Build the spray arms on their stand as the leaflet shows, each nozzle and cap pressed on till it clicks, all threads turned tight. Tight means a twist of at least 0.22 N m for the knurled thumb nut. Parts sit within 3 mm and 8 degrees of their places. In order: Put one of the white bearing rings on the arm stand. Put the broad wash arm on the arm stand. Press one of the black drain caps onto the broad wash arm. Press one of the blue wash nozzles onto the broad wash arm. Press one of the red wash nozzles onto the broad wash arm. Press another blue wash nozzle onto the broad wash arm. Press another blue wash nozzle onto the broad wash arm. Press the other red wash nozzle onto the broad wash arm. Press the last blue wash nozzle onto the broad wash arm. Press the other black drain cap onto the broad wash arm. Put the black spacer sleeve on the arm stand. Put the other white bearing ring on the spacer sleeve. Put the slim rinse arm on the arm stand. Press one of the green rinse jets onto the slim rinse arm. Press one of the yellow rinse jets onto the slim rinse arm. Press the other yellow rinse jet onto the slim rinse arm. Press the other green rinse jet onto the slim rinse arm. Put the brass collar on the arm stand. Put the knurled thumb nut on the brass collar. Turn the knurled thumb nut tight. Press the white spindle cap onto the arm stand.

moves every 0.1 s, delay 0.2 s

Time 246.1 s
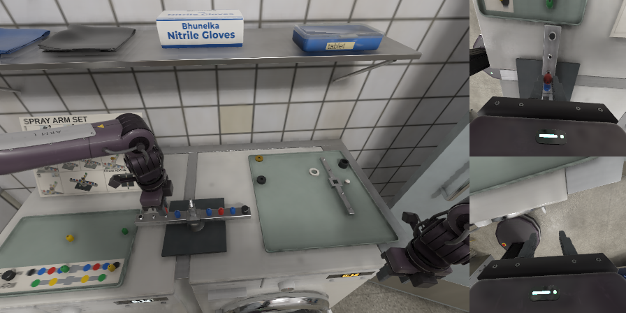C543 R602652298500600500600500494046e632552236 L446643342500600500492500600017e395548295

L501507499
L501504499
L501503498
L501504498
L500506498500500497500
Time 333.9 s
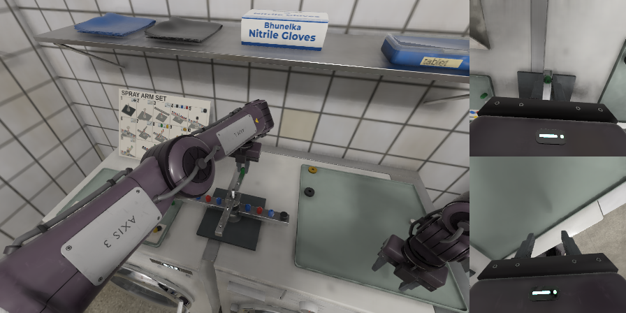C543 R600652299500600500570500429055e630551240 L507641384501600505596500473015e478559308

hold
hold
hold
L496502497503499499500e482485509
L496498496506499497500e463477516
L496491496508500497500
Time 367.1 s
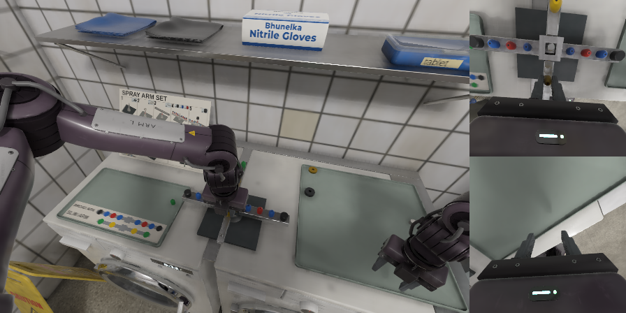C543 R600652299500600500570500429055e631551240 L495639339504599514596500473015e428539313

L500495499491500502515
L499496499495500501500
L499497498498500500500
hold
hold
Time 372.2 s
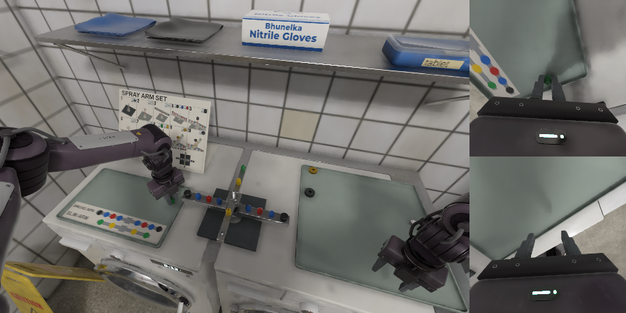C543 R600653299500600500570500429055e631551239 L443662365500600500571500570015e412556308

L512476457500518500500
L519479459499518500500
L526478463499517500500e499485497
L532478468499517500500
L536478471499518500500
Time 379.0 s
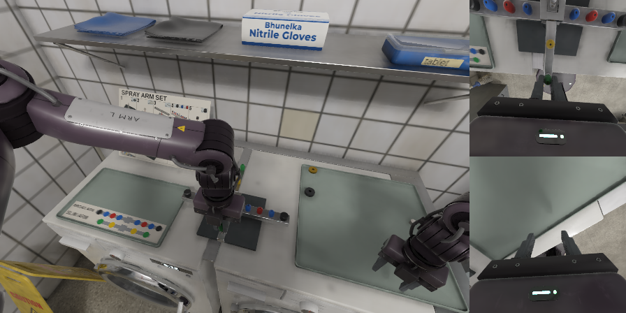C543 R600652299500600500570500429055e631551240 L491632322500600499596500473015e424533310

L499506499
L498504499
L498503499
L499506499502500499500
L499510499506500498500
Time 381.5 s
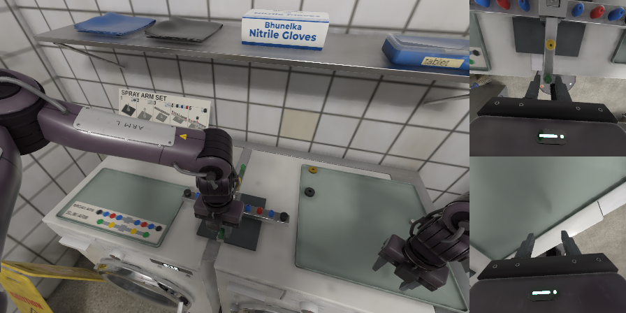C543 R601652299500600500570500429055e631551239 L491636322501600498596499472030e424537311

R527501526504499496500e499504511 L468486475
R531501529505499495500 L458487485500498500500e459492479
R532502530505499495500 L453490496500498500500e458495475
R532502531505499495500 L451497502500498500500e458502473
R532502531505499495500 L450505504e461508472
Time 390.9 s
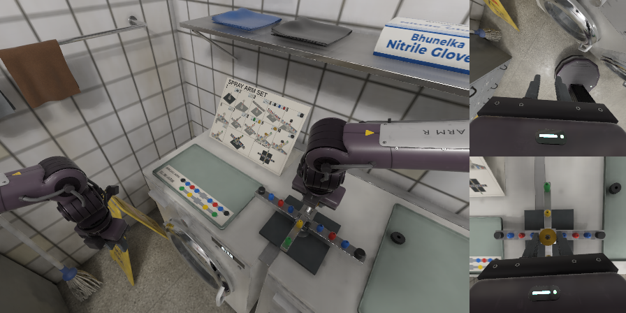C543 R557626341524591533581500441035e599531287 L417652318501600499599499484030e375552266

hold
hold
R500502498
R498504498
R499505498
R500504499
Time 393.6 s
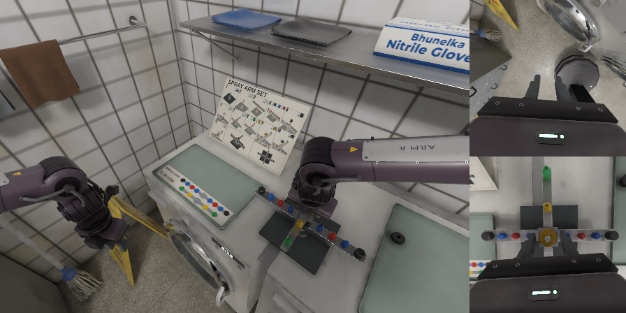C543 R556638341524592532581500441049e597537290 L417652318501600499599499484030e375552266

R506466494497488502500
R512462489495485502500e524481473
R522474482494484503500e530489466
R532492477494484503500
R539509475494484502500
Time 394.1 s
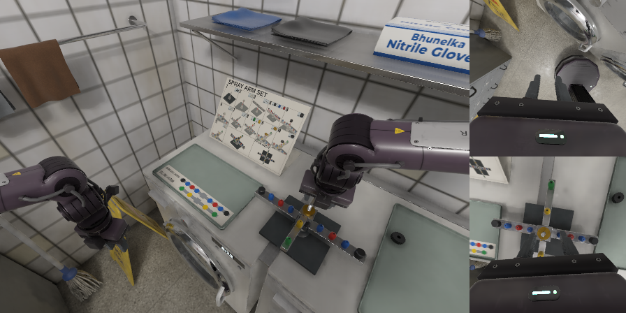C543 R559622338514594531591500459049e606530281 L417652318501600499599499484030e375552266

R542520477494484501500
R543524483495484501500e526526466
R545525489494485501500e521527470
R547526494494485500500e513524479
R547525498494484500500
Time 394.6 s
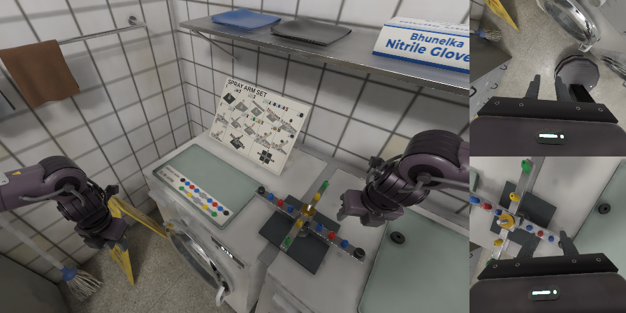C543 R581630327503597523599500488049e624538260 L417652318501600499599499484030e375552267

R547524500494483500500e504515494
R547524502495484499500
R547524504495484498500
R546523507495484498500
R546523507495484498500
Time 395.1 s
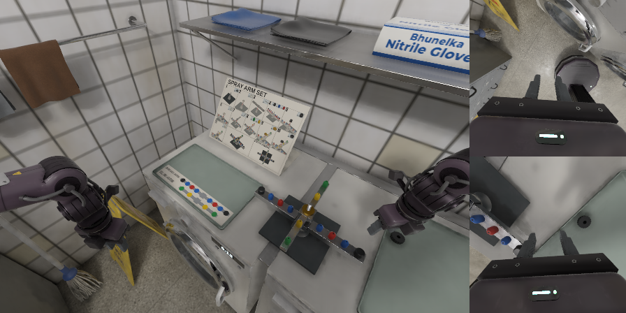C543 R607644327498599511598500518049e628548253 L417652318501600499599499484030e374552267

R544522506495484498500
R536517505496486498500e488510524
R525512503497490498500e491512518
R512505501499494498500
R503500499500498499500
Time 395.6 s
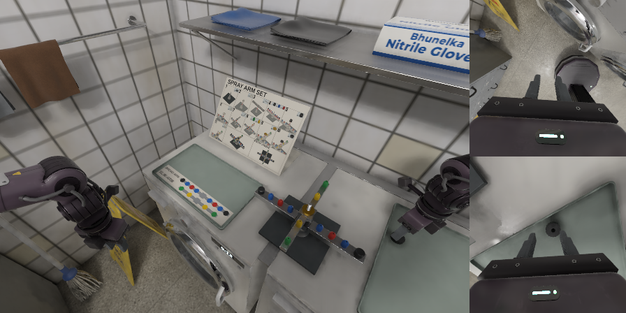C543 R630656331499600501589500545049e623551263 L417652318501600499599499484030e374552266

R500498499
hold
R500501499
R500509500
R500516500
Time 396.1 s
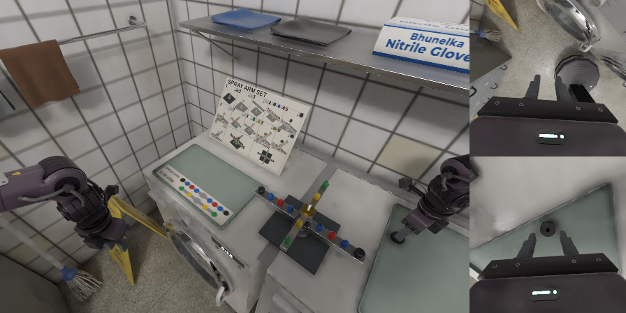C543 R632657332500600501588500548049e623553265 L417652318501600499599499484030e374552266

R500519499
R500517499
R499512499500500500500
R499507499
hold
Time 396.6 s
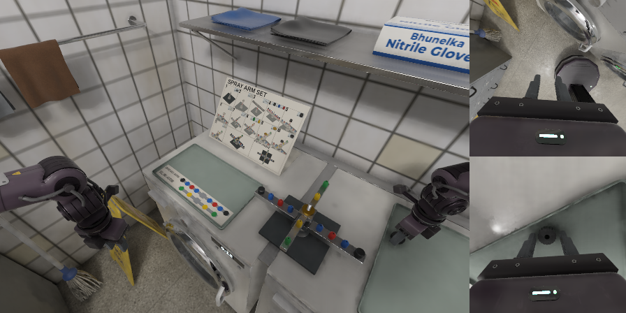C543 R632666332500600500588500548049e621556268 L417652318501600499599499484030e374552266

hold
R500499498500500500460
R500499498500500500460
R500499499500500500460
hold
R499500499500500500460
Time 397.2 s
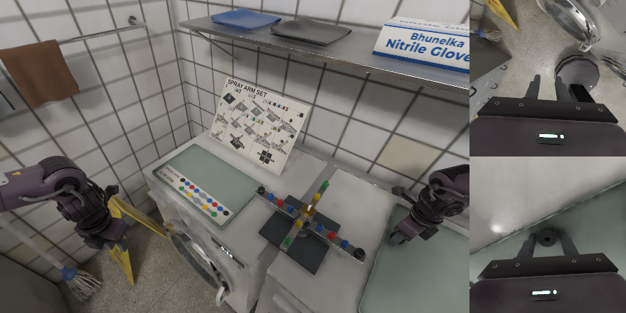C543 R632667332500600500588500548049e620557269 L417652318501600499599499484030e374552266

R499500499500500500465
R499498499
R499489498500497500500
R496479497500494500500
R485471492500492500500
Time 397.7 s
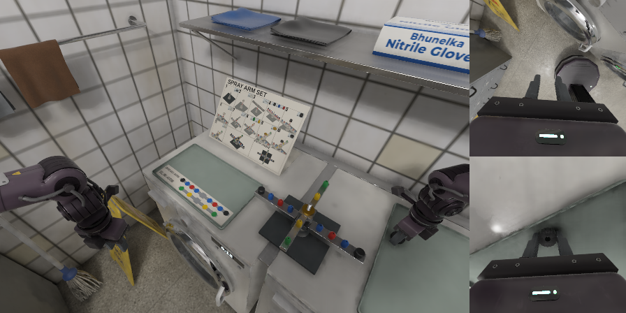C543 R632666332500600500587500549035e620557269 L417652318501600499599499484030e374552266

R473468488500490500500
R464471484500489500500
R458476483500489500500
R455479487500489500500
R454480493499489500500
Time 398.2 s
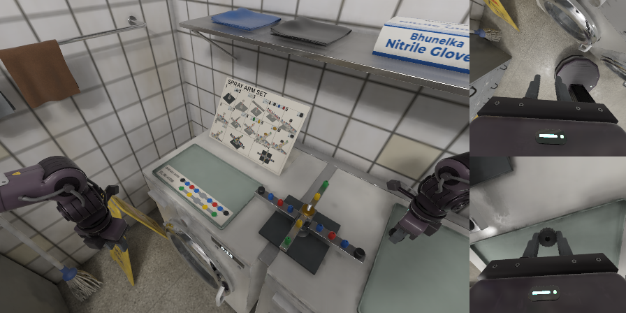C543 R619652326500600501577500563034e625550260 L417652318501600499599499484030e374552266

R454480499499489500500e494489512
R454479504500489500500
R454478509500489500500
R455479511499489501500
R456479514500489501500
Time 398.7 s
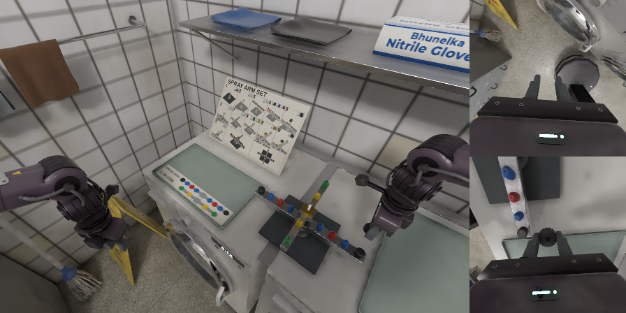C543 R594640325501600501562499578034e624545261 L417651318501600499599499484030e375552266

R456480516500489500500e476484531
R456480517500489500500e470477532
R457481518500489500500
R460483517500489500500
R464487514500489501500
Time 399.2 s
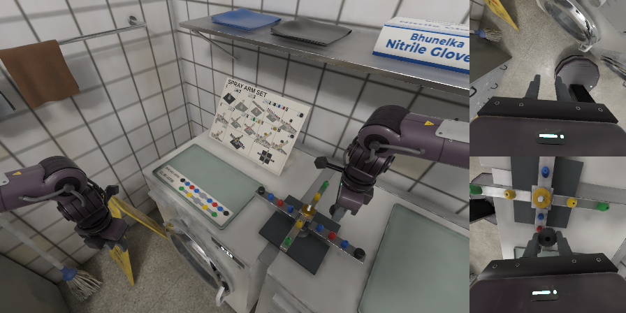C543 R569629334500600500544500590034e613537276 L417652318501600499599499484030e375551266

R476495509501491501500
R489503504501493500500
R497504501500496500500
hold
hold
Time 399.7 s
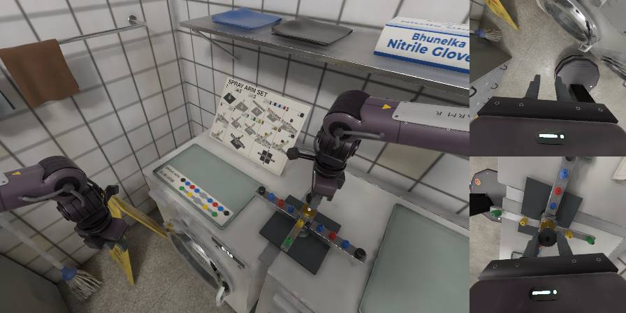C543 R556626340500600500528500596034e602534286 L417652318501600499599499484030e375552266

R501499498
hold
hold
hold
R502499498
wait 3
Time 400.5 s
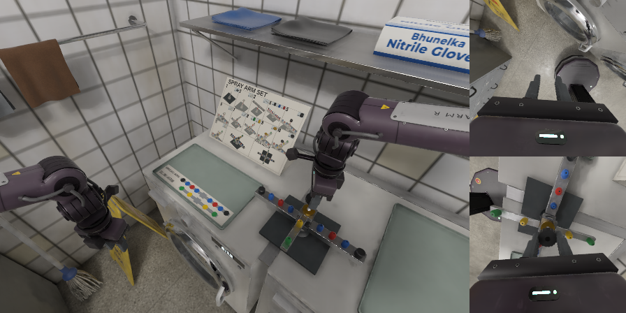C543 R556626340500600500528500596034e601534286 L417652318501600499599499484030e375552266

R501502499
R500504499
R500503499
R501503499
R501504498
R501505498
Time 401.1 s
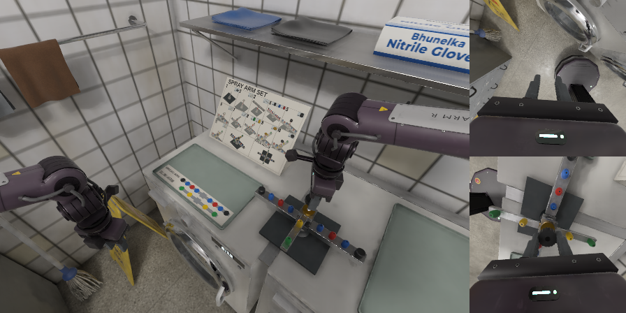C543 R555628340500600500528500596034e601535286 L417652318501600499599499484030e375552266

R501504499
R501503499
hold
hold
R502498498501500504500
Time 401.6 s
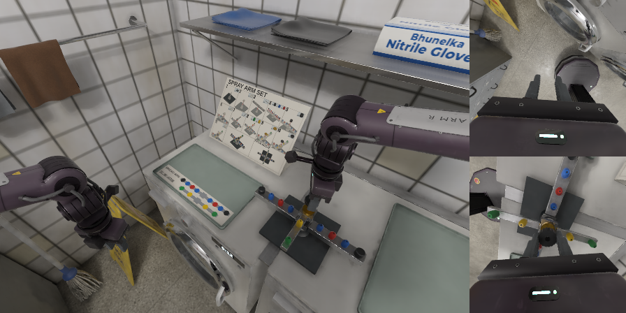C543 R556629341500600500528500596034e601536287 L417652318501600499599499484030e375552267

R503493498502500506500
R502493498502500505500
R501496498
hold
hold
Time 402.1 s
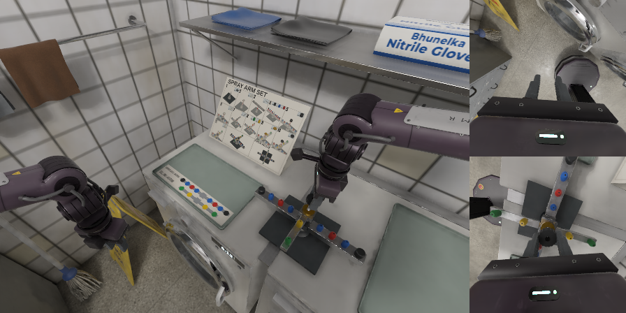C543 R556627340494600502528500596034e605536284 L417652318501600499599499484030e375552266

hold
hold
R501500498
R501501498
hold
hold
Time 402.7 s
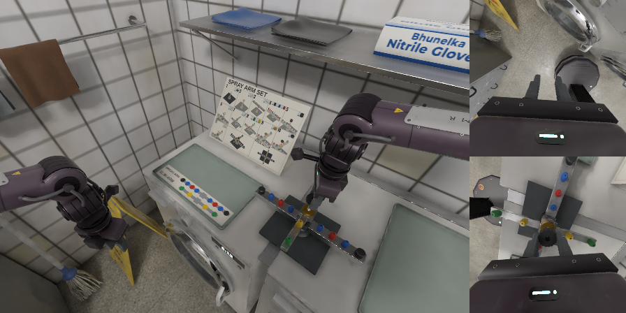C543 R556627340494600502528500596034e605536283 L417652318501600499599499484030e375552266

hold
R501501499
R501504499
R501504499
R500503499
R500504498
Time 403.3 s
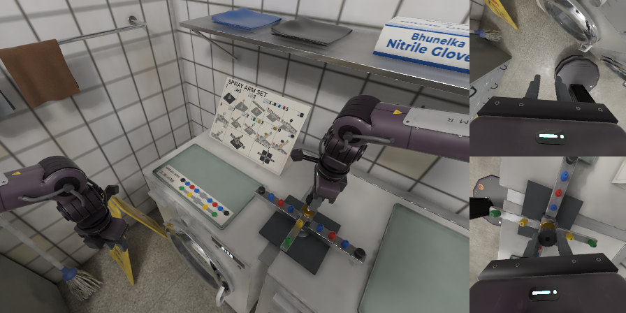C543 R556628340494600502528500596034e605536284 L417652318501600499599499484030e375552266

R501505498
R501503499
hold
hold
hold
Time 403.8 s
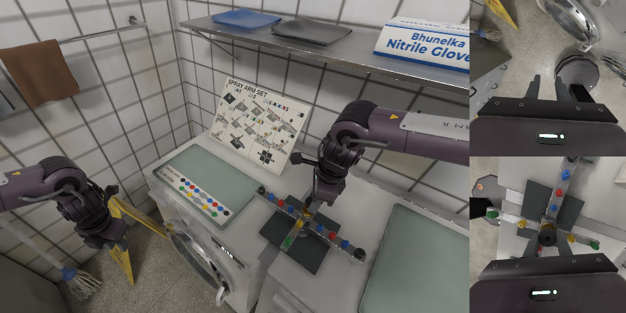C543 R556631340494600502528500596034e605537284 L417652318501600499599499484030e375552266

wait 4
R500504499499500497500
R499508499498500494500
R499509499499500495500
R499508499500503498500
R499504499500522500500
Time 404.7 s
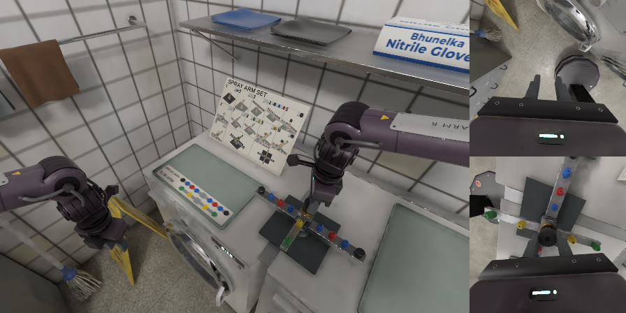C543 R555633340499600500528500596034e602538287 L417652318501600499599499484030e375552266

R499501499501542501500e501507501
R499501499501552501500e500504501
R499501500500553501500e499501501
R499501500501553501500
R500501500501553500500e499501501
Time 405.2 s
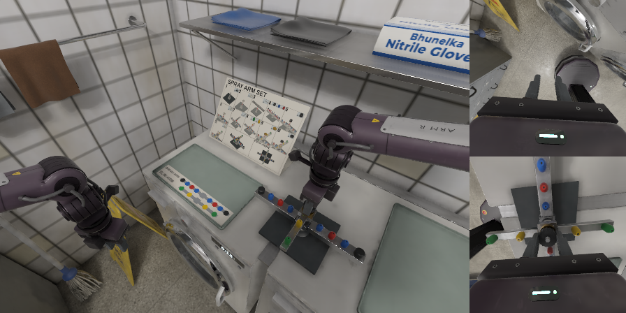C543 R555635340501600500573500569034e601540288 L417652318501600499599499484030e375552267

R500501500500554500500
R500501500501554500500e497499502
R500501500501554500500
R501501500500553500500e498498501
R501501500500553500500e497499502
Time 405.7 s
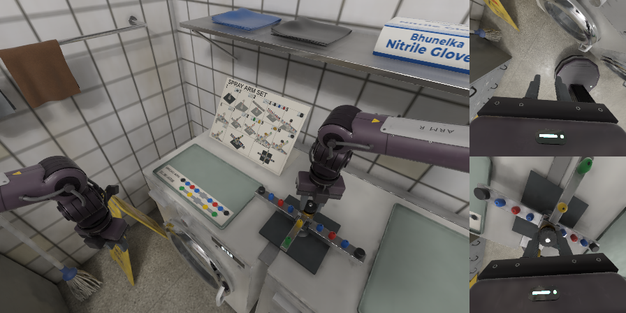C543 R555635340500600500597500475034e601540288 L417652318501600499599499484030e375552267

R501501500501553500500e499502501
R501501500501554500500e499500501
R502501500500554500500
R502501499501553500500e499502501
R502501499501553500500e498499501
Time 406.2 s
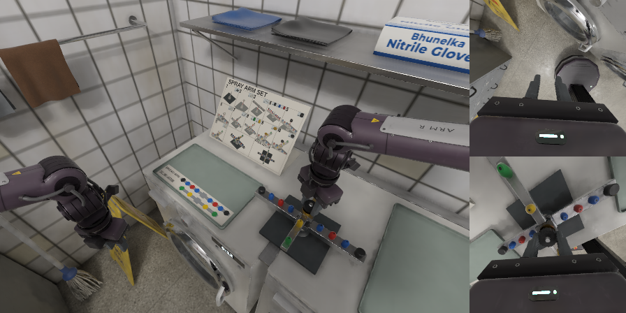C543 R555635340500600500531500405034e601540288 L417652318501600499599499484030e375552267

R502501499500553500500
R502501498500554500500e499501501
R502501498500554500500
R501501498500553500500e497499502
R501501498500553500500
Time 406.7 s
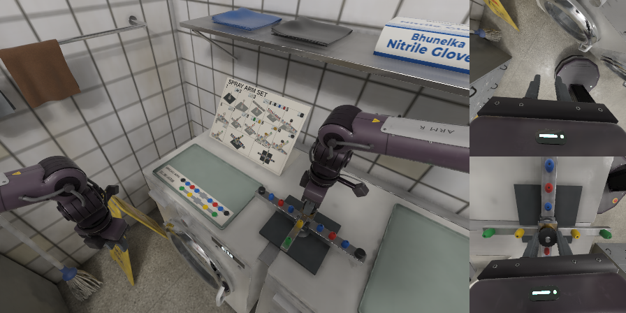C543 R555635340500600500436500423034e602540288 L417652318501600499599499484030e375552266

R501501497500553500500e500505501
R501501497500553500500
R501501497500549500500
R500501497500531500500
hold
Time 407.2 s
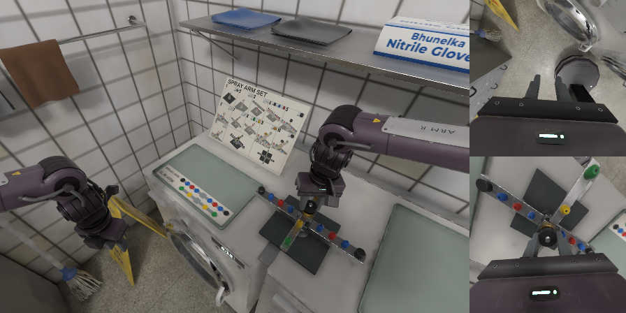C543 R555635340500600500401500513034e602542287 L417652318501600499599499484030e375552266

hold
R500501497500500500500
hold
R501499499
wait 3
R500499499500500500511
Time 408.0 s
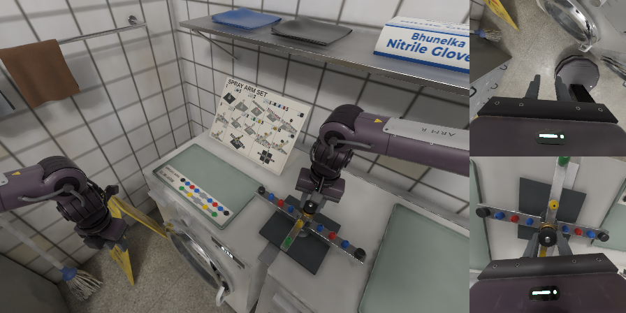C543 R556635340500600500408500540034e603544287 L417652318501600499599499484030e375552266

hold
hold
hold
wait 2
R501500498500498500500
R501500497500481500500e495490502
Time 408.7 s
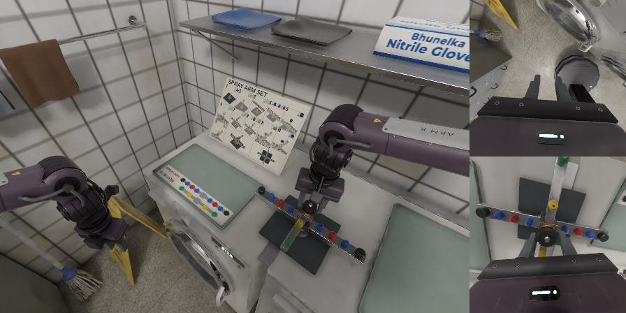C543 R555635340500600500408500540045e603544288 L417652318501600499599499484030e375552266

R500501497500460500500e493483502
R500500498500449500500
R501500498500446500500
R501499498500446500500
R501499499500446500500
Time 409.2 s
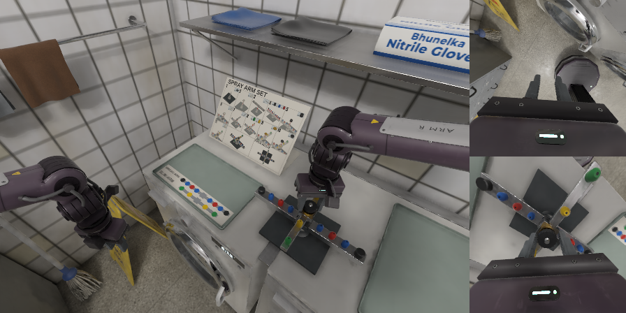C543 R555635340500600500401500490045e601539288 L417652318501600499599499484030e375552266

R501499499500446500500
R501500499500446500500e493490502
R501500499500446500500
R501499498500446500500
R501499498500446500500e497498501
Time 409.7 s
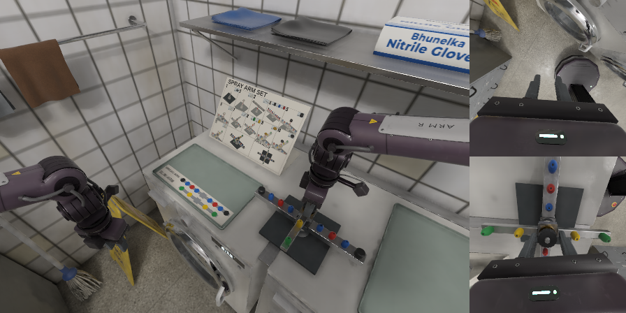C543 R555635340500600500458500409045e599534288 L417652318501600499599499484030e375552266

R501499499500446500500
R501500499500446500500e500505502
R501499499500446500500
R502500498500446500500e500502501
R500499499500445500500
